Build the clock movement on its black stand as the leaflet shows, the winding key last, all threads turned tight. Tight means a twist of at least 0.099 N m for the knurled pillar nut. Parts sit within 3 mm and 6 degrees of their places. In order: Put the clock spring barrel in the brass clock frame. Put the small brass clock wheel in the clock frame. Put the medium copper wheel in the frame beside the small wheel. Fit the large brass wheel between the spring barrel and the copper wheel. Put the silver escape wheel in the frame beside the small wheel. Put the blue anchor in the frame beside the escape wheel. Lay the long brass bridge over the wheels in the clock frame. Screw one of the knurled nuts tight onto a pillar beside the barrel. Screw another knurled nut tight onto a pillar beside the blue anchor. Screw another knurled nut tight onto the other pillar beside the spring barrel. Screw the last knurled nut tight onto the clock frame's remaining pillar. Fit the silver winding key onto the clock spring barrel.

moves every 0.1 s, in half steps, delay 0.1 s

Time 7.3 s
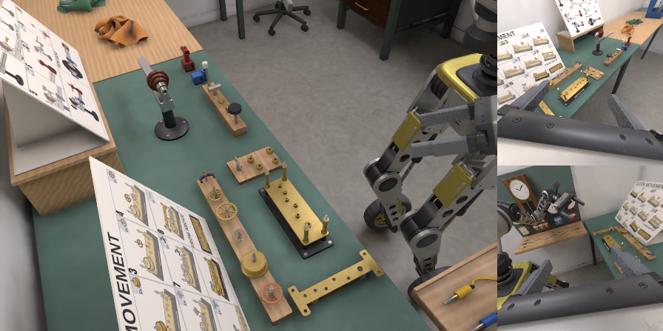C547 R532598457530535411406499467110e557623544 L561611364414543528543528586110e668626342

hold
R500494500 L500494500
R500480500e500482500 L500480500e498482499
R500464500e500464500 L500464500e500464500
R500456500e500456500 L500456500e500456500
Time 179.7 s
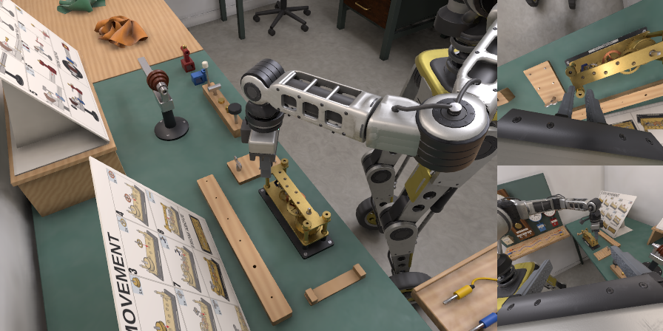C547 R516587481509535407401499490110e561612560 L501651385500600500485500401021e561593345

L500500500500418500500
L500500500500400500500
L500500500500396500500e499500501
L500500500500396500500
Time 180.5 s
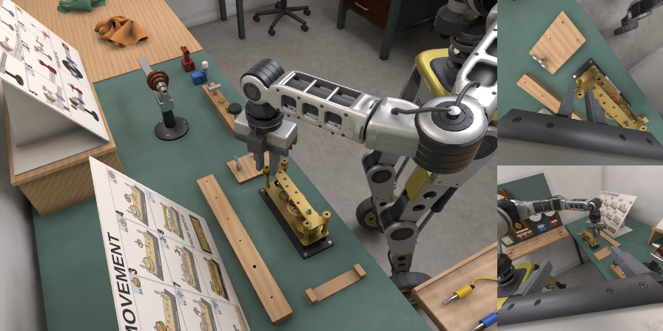C547 R516587481509535407401499490110e561612560 L501651385500600500591500458021e561595345

L500500500500394500500
L500500500500396500500
L500500500500396500500
L500500500500396500500
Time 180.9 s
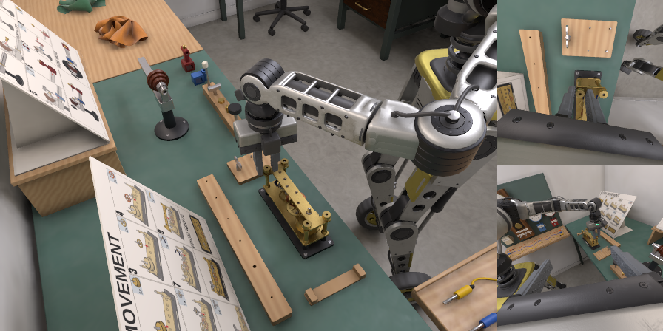C547 R516587481509535407401499490110e561612560 L501651385500600500594500535021e562596346

L500500500499396501500
L500500500499396501500
L500500500500396500500
L500500500500396500500
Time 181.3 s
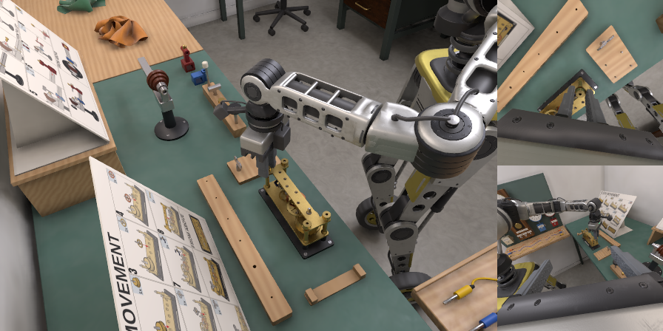C547 R516587481509535407401499490110e561612560 L501651385500600500532500595021e562598346

L500500500500396500500
L500500500500396500500
L500500500500396500500
L500500500500396500500
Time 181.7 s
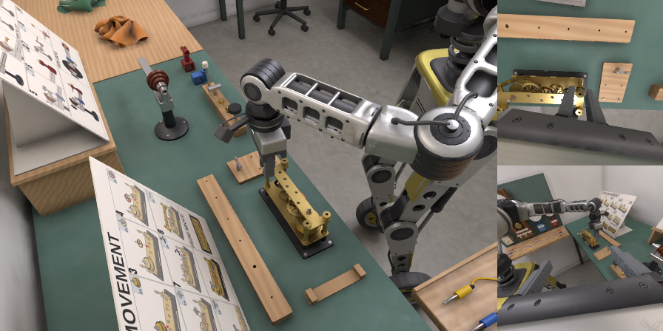C547 R516587481509535407401499490110e561612560 L501651385500600500456500590021e562600347

L500500500500396500500e499502501
L500502500499396499500
L500500500500394500500
L500500500500396500500
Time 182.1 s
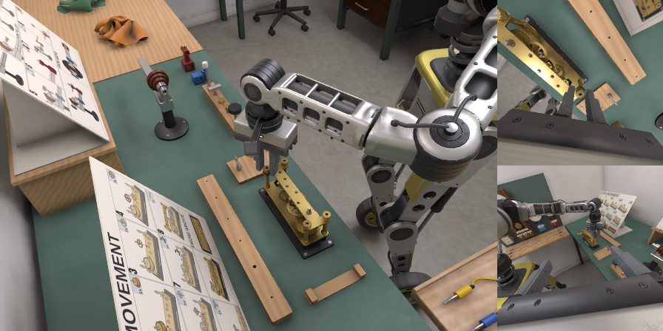C547 R516587481509535407401499490110e561612560 L501651385500600500409500542021e562601347

L500500500500396500500
L500500500500396500500
L500500500500402500500
L500500500499438499500
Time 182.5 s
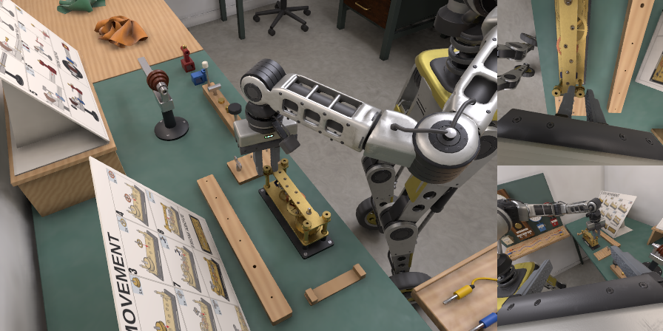C547 R516587481509535407401499490110e561612560 L501651385500600500410500456021e563604348

hold
L500500500500498500500
hold
L500500500500500500479
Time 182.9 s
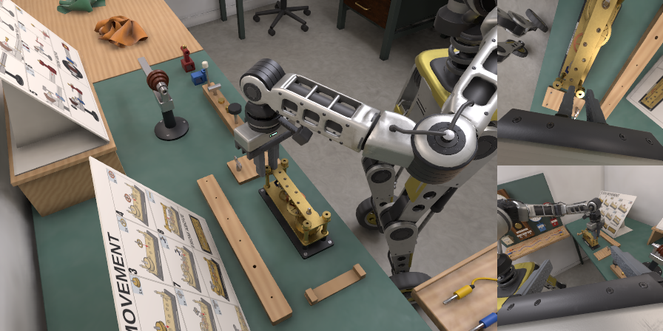C547 R516587481509535407401499490110e561612560 L501651385500600500419500441021e563604348

hold
hold
hold
L500500500500508500500
L500500500500544500500
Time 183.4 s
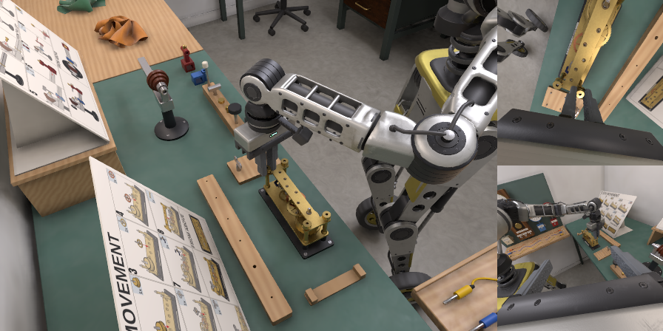C547 R516587481509535407401499490110e561612560 L501651385500600500419500441014e562604348

L500500500500582500500
L500500500500600500500
L500500500500604500500
L500500500500604500500
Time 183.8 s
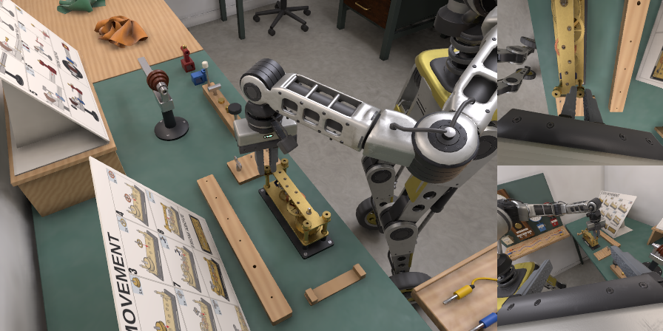C547 R516587481509535407401499490110e561612560 L501651385500600500400500498014e562602348

L501500501501604499500
L501500501501606499500
L501500501500606500500
L501500501500604500500
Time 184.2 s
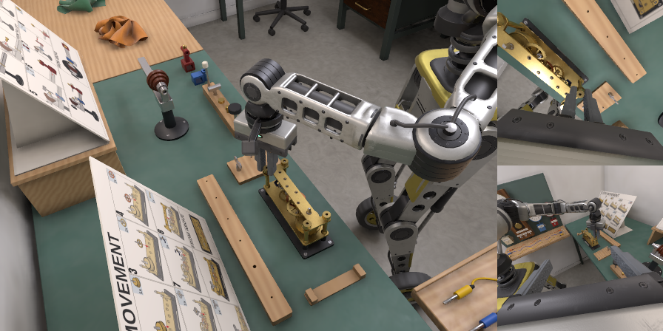C547 R516587481509535407401499490110e561612560 L501651385500600500428500569014e562600347

L501500501501604499500
L501500501501604499500
L501500501501604499500
L501500501500604500500
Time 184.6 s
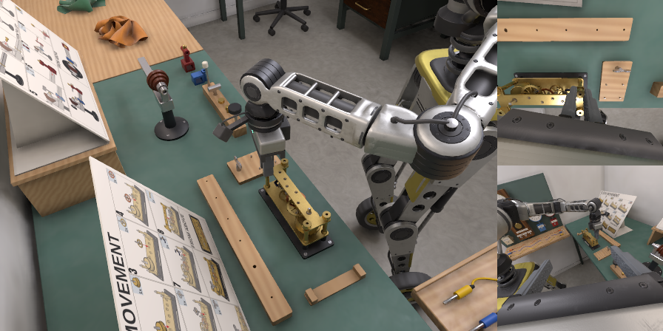C547 R516587481509535407401499490110e561612560 L501651385500600500488500599014e562599346

L500500500500604500500
L500500500501606499500
L500500500501604499500
L500500500500604500500
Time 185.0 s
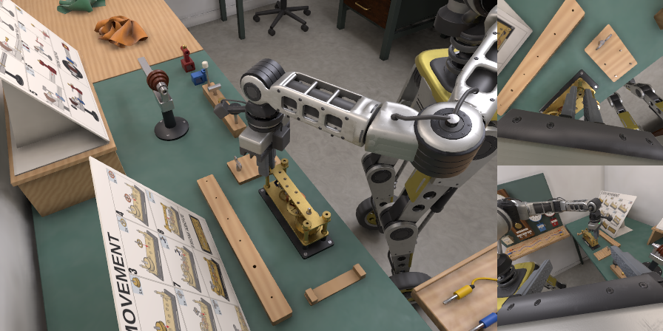C547 R516587481509535407401499490110e561612560 L501651385500600500569500572014e562597346

L500500500500604500500
L500500500500604500500
L500500500500604500500
L500500500500606500500
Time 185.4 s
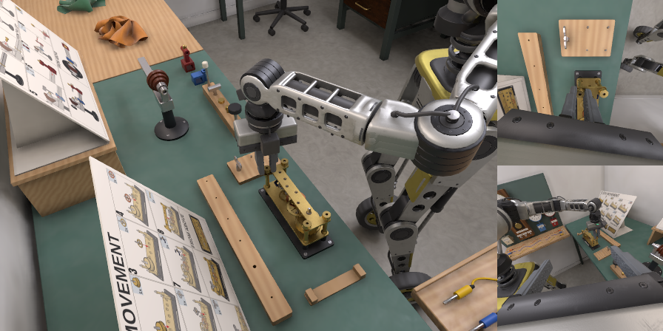C547 R516587481509535407401499490110e561612560 L501651385500600500600500502014e561595346

L500500500500606500500
L500500500500604500500
L500500500500604500500
L500500500501604499500
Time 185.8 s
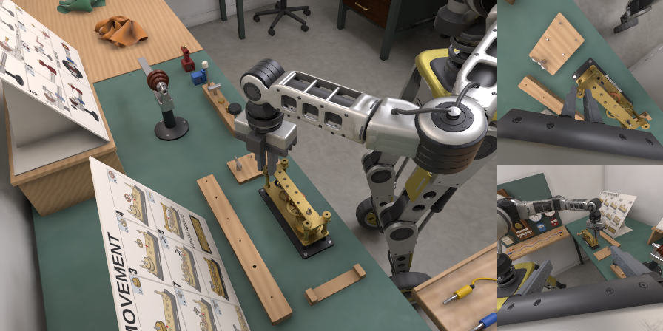C547 R516587481509535407401499490110e561612560 L501651385500600500572500431014e561594345

L500500500501604499500
L500500500500604500500
L500500500500598500500
L500500500500562500500
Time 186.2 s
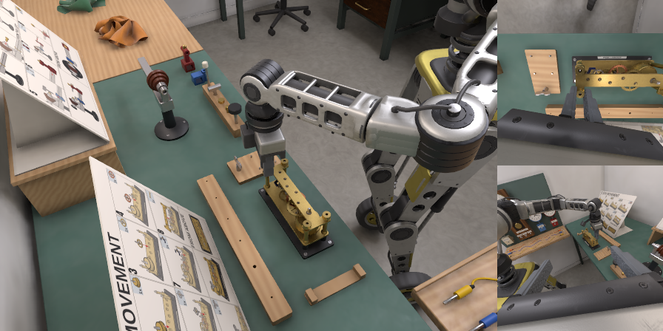C547 R516587481509535407401499490110e561612560 L501651385500600500503500400014e561593345

hold
hold
hold
L500500500500500500510
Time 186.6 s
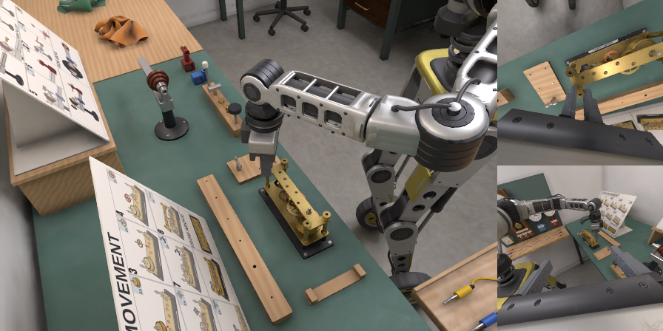C547 R516587481509535407401499490110e561612560 L501651385500600500485500401014e561593345

L500500500500500500507
hold
hold
L500500500500476500500
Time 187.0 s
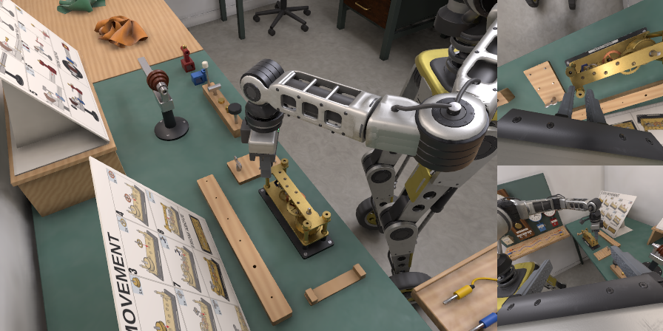C547 R516587481509535407401499490110e561612560 L501651385500600500484500401021e561593345

L500500500500434500500
L500500500500406500500
L500500500500398500500
L500500500500396500500e500498500
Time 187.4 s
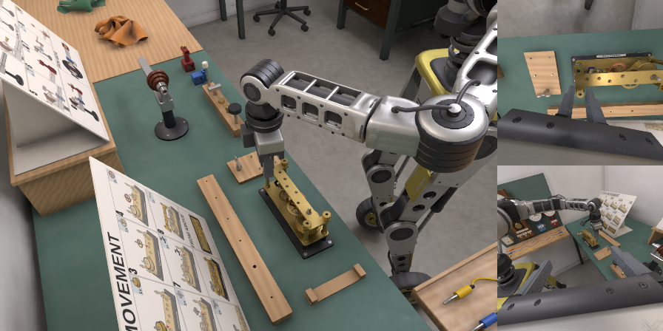C547 R516587481509535407401499490110e561612560 L501651385500600500535500406021e561594345

L500502500500396500500
L500500500500396500500
L500500500500396500500
L500500500500396500500
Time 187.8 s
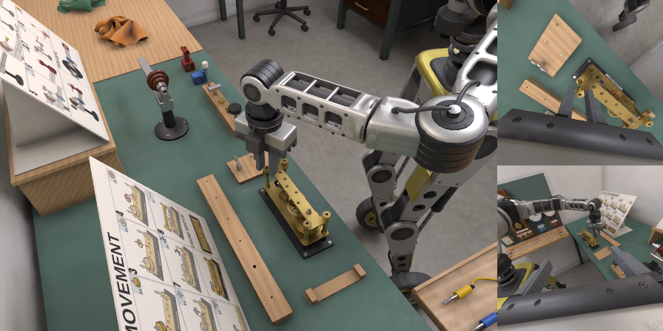C547 R516587481509535407401499490110e561612560 L501651385500600500591500458021e561594345

L500500500500396500500
L500500500500394500500
L500500500500394500500
L500500500500396500500
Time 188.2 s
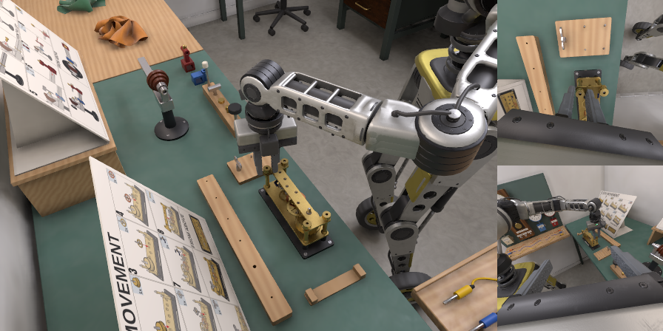C547 R516587481509535407401499490110e561612560 L501651385500600500593500536021e562596346

L501500501499396499500
L500500503499396499500
L500500500499396501500
L499500499499396501500
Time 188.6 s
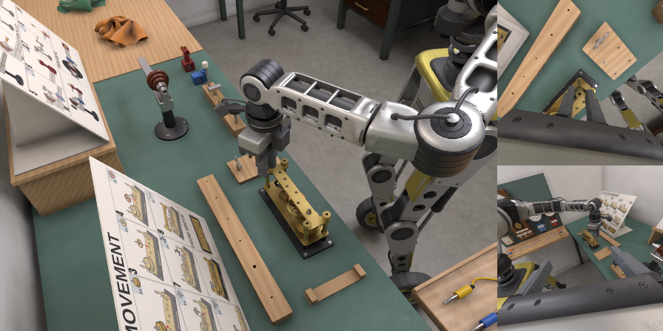C547 R516587481509535407401499490110e561612560 L501651385500600500541500591021e562598346

L500500500500396500500
L500500500500396500500
L500500500500396500500
L500500500500420500500
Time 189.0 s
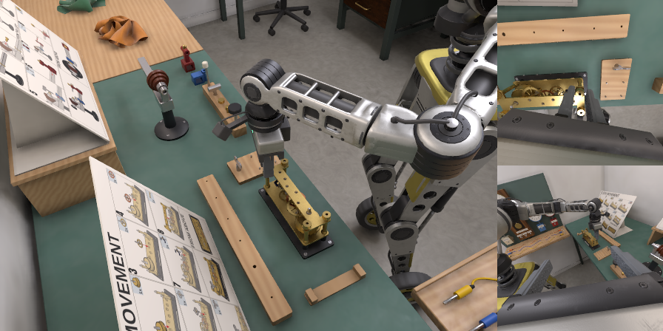C547 R516587481509535407401499490110e561612560 L501651385500600500474500597021e562599347

L500500500500460500500
hold
hold
L500500500500502500479
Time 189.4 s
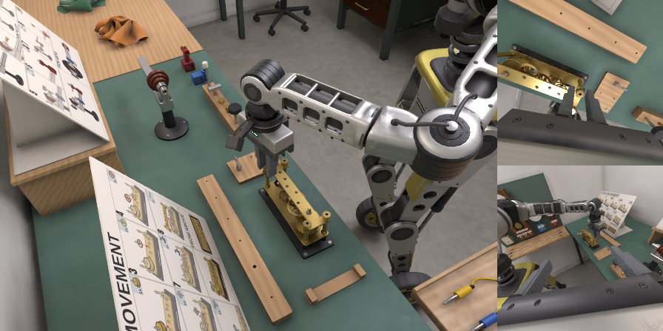C547 R516587481509535407401499490110e561612560 L501651385500600500441500580021e562600347

hold
L500500500500500500500
hold
L500500500500506500500
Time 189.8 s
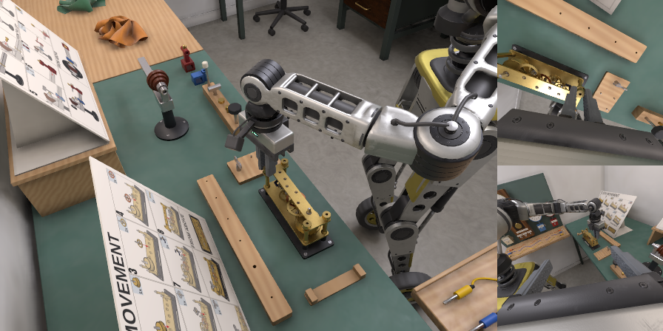C547 R516587481509535407401499490110e561612560 L501651385500600500441500581014e562600347

L500500500500544500500
L500500500500586500500
L500500500500604500500
L500500500500606500500
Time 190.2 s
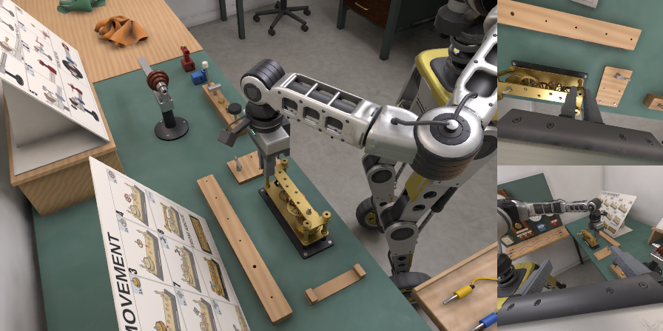C547 R516587481509535407401499490110e561612560 L501651385500600500480500598014e562599346

L500500500500606500500
L500500500500606500500
L500500500500606500500
L500500500500606500500
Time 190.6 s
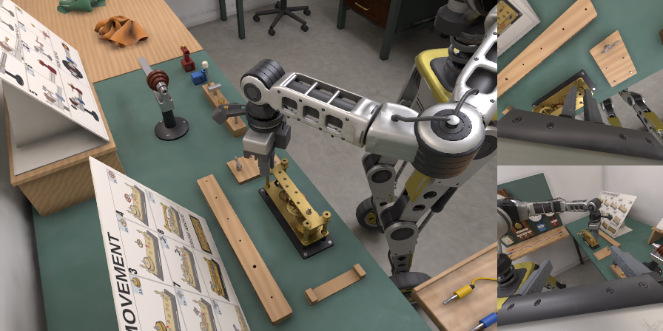C547 R516587481509535407401499490110e561612560 L501651385500600500556500583014e562597346

L500500500500608500500
L500500500500608500500
L500500500500606500500
L501500501500606500500
